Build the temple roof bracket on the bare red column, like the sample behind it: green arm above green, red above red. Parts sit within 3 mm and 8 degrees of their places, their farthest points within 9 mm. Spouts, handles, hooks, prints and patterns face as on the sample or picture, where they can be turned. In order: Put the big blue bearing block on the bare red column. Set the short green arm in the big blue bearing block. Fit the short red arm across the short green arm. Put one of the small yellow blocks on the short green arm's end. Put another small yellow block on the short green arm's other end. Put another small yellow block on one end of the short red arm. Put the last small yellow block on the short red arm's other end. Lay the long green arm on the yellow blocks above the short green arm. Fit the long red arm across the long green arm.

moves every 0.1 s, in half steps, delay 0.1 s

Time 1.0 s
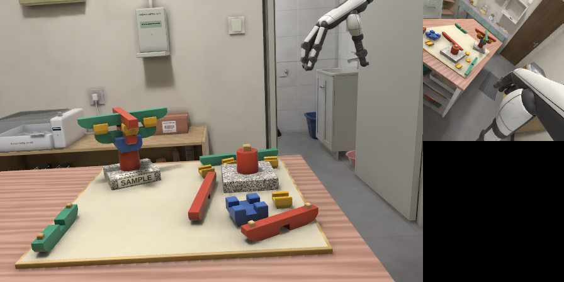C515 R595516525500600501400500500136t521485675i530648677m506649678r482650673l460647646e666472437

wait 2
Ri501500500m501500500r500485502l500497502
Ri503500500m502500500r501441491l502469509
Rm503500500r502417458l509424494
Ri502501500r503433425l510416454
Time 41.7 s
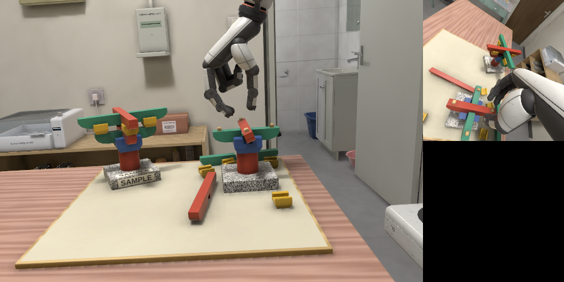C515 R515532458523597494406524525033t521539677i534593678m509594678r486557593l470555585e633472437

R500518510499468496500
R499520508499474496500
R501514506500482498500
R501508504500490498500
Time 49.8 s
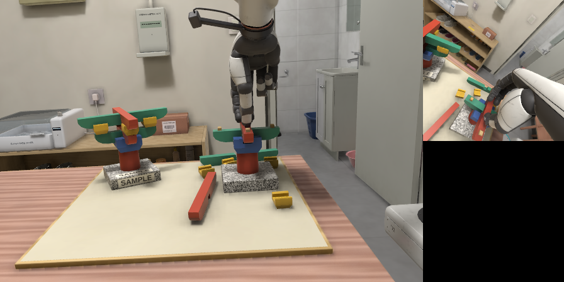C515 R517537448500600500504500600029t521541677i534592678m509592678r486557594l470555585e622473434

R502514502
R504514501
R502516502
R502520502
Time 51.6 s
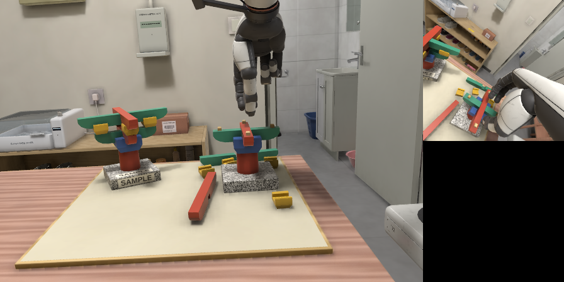C515 R519528442499600500503500600046t521532677i534601678m509600678r486557594l470555585e624472433

R530530418500496498500
R530554418500496500500
R530566424498496500500
R524572437498496498500
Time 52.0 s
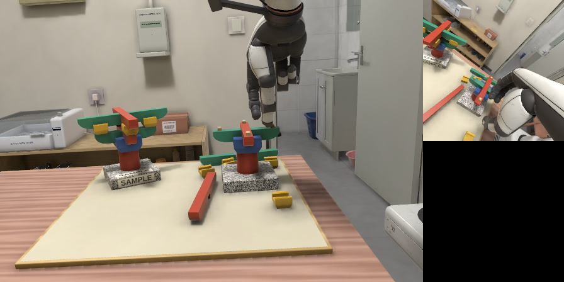C515 R525533424499600501500499600046t521532677i534600678m509600678r486557594l470555585e625472432

R519574454498496498500
R513574471
R508570486
R503560495
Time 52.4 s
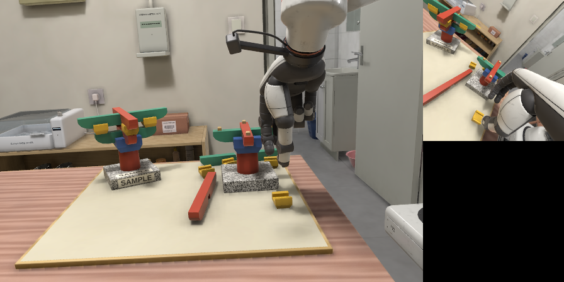C515 R529549413500600501497499600046t521532677i534600678m509600678r486557594l470555585e624473430

R502548500
R502532502
R503518504
hold
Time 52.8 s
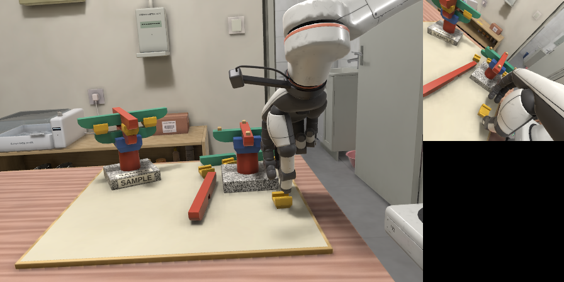C515 R529560412500600501497499600046t521532677i534600678m509600678r486557594l470555585e622473428

hold
hold
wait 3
R500500500
R500498500
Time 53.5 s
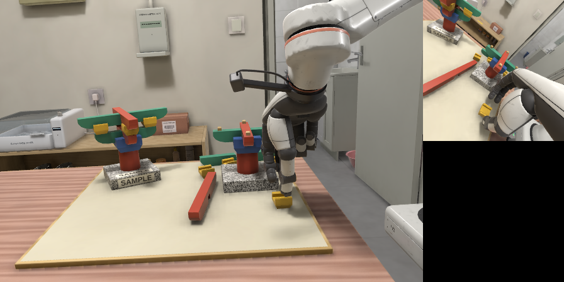C515 R529561412500600501497499600046t521532677i534600678m509600678r486557594l470555585e623473429

R500498500
hold
hold
R502514502
R502528502
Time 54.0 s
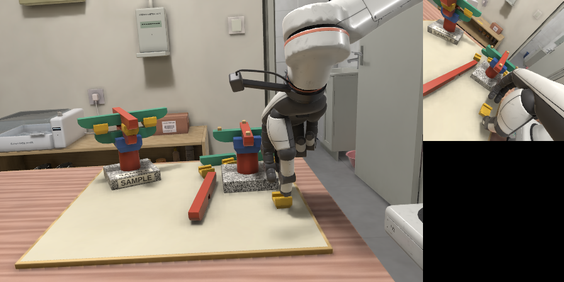C515 R529561412500600501497499600046t521532677i534600678m509600678r486557594l470555585e622473428

R500534502
R500532502t500503500i500497500m500497500
R500522502t500505500i500495500m500495500
R502510502t500505500i500495500m500495500
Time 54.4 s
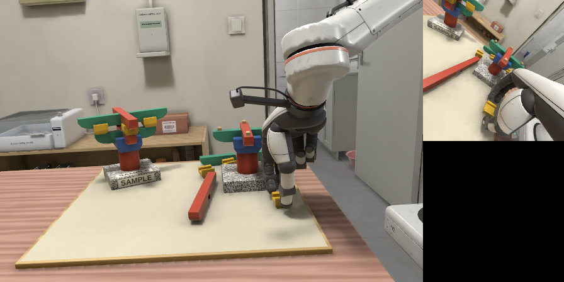C515 R529568412500600501497499600044t522533677i534599678m509599678r486557594l470555585e620473427

Rt500505500i500495500m500495500
Rt500504500i500495500m500495500
Rt500504500i500495500m500495500
Rt500501500i500495500m500495500
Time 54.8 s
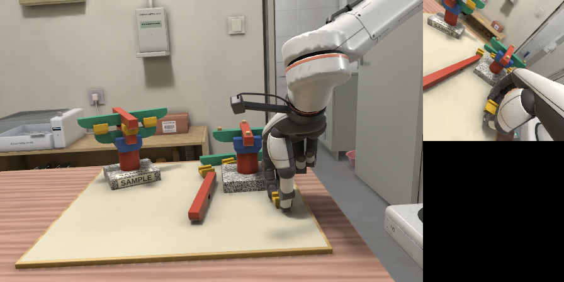C515 R529570412500600501497499600031t522539677i534592678m509593678r486557594l470555585e620473427

Rt500503499i500499499m500499499
Rt500509498i499498499m500498498r500500497l500501497
R500498502t501514497i499496499m500496498r500500496l501500496
R500490502t501513497i499494499r500500496l501501496
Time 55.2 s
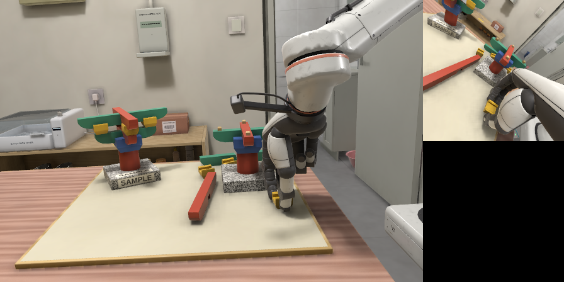C515 R529570412500600501497499600029t522540677i534591678m509591678r486557593l470555584e620473427

R502480502t501512497i499493498m499493498r500500496l501501496
R502464502r500500496l501501496
R501450506i499493498r500500496
R501436516500502500500t501513497m500494498r499501496l500501497
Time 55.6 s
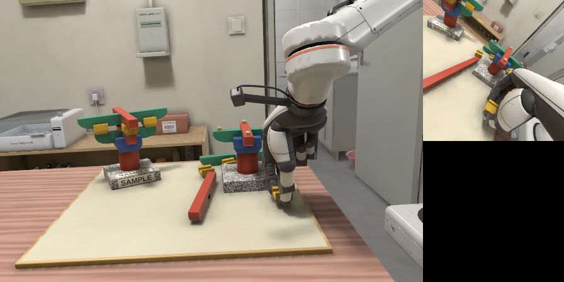C515 R529566412500600501497499600028t522541677i533590678m509591678r486557587l470557578e622473428

R503432528
R502428544500502500500r500501496l500501497
R504430558500504500500
R504428572500504500500r500501497l500501497
